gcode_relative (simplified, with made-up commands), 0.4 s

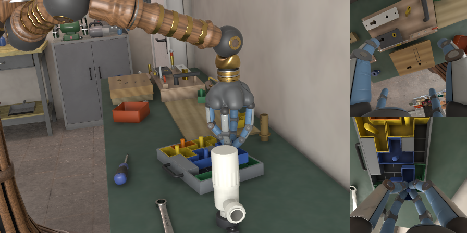R 433 -797 96, 0 0 -100, 57 -82 -1, 7, tips 0 -13 178, 13 0 178, 0 13 179, -14 0 178. L 747 170 325, 0 0 -100, 0 -100 0, 195, tips 0 110 179, 110 0 179, 0 -110 179, -110 0 179. Base. Camera -315 -1627 551, 53 78 -31, 81 -58 -8

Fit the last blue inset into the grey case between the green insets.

T1 G91 G1 X-0.4 Y-0.5 Z-6.0 A0.1 B-0.1 C-0.2 S0.0
